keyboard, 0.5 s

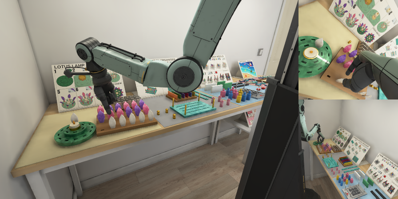R -187 263 564, 29 91 -29, -18 35 92, 5, tips 19 39 148, 21 73 150, 8 53 89, -14 48 79. Base. Camera 357, -1 36 93, 100 2 0

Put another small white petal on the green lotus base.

> d5 f13 s3 x1
